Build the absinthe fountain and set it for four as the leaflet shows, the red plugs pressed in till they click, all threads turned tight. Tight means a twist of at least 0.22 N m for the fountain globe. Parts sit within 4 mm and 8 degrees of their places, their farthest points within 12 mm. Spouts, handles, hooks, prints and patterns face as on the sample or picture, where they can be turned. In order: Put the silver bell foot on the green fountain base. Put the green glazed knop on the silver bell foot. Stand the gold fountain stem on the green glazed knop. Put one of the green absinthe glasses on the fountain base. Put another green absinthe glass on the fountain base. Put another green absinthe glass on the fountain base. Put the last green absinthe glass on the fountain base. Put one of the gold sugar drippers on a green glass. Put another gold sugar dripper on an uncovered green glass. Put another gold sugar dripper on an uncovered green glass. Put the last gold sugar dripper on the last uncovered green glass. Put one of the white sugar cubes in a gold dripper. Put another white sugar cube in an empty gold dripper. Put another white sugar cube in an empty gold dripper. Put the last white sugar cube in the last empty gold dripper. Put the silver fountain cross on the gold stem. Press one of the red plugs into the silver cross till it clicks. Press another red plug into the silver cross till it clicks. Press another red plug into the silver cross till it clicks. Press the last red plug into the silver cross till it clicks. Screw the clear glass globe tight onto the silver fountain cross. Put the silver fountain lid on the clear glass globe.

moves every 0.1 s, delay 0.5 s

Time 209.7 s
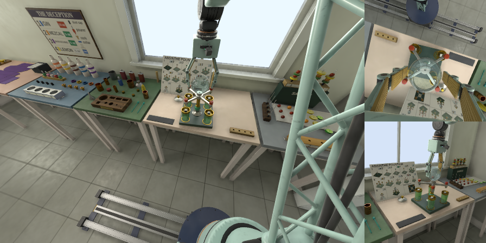C548 R525598414500600500400500506122e540457311

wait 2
R500500500500517500500
R500500500500534500500
R500500500500543500500
R500500500500543500500
R500500500500542500500
R500500500500542500500
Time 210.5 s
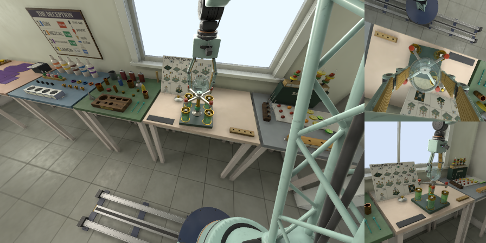C548 R525598414500600500400500508106e540457311

R500500500500543500500
R500500500500543500500
R500500500500542500500
R500500500500542500500
R500500500500542500500
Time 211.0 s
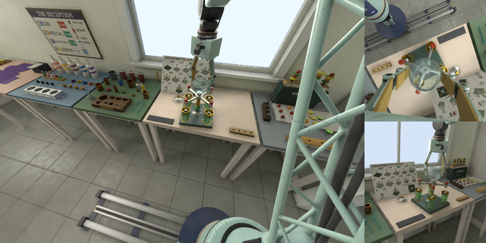C548 R525598414500600500434500575106e540457311

R500500500500543500500
R500500500500543500500
R500500500500542500500
R500500500500542500500
R500500500500543500500
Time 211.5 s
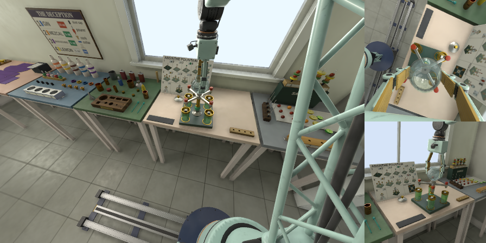C548 R525598414500600500506500600106e540457311

R500500501500542500500
R500500501500542500500
R500500501500543500500
R500500501500543500500
R500500501500542500500
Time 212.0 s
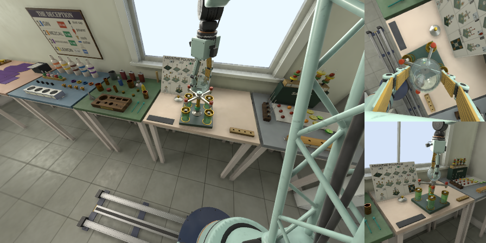C548 R525598414500600500575500566107e540457311

R500500501500542500500
R500500501500542500500
R500500501500542500500
R500500501500542500500
R500500501500543500500
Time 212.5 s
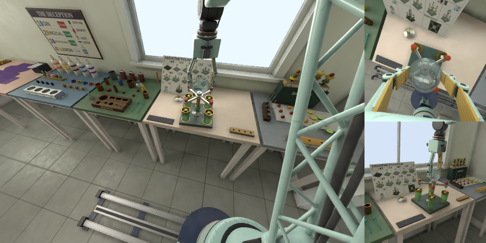C548 R525598414500600500600500494106e540457311

R500500501500543500500
R500500500500542500500
R500500500500542500500
R500500500500543500500
R500500500500543500500
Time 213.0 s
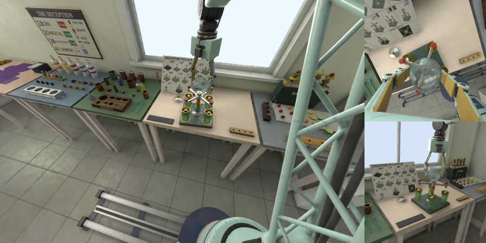C548 R525598414500600500567500426106e540457311

R500500500500542500500
R500500500500542500500
R500500500500543500500
R500500500500543500500
R500500500500542500500
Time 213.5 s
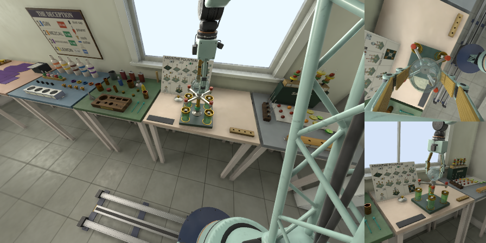C548 R525598414500600500495500400107e540457311

R500500500500542500500
R500500500500533500500
R500500500500517500500
hold
hold
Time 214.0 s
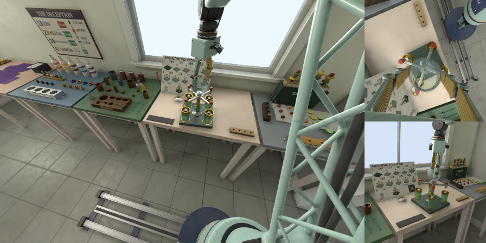C548 R525598414500600500426500433107e540457311

R500500500500500500515
hold
hold
hold
hold
hold
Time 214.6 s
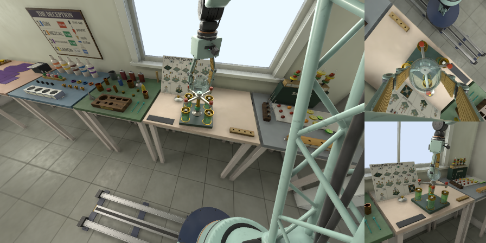C548 R525598414500600500406500465106e540457311

R500500500500497500500
R500500500500482500500
R500500500500467500500
R500500500500459500500
R500500500500457500500
R500500500500457500500
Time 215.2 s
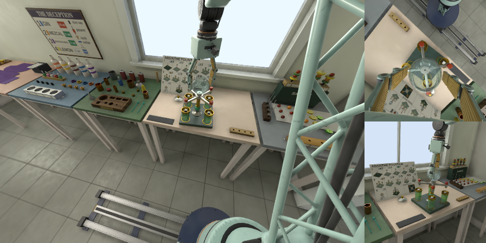C548 R525598414500600500406500465122e540457311

R500500500500457500500
R500500500500457500500
R500500500500458500500
R500500500500458500500
R500500500500457500500
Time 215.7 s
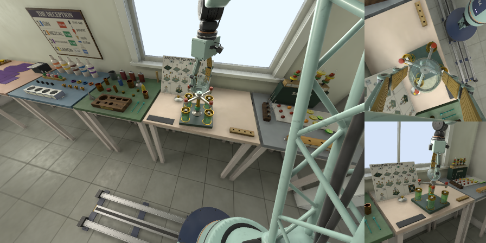C548 R525598414500600500439500421122e540457311

R500500500500457500500
R500500500500458500500
R500500500500458500500
R500500500500458500500
R500500500500457500500
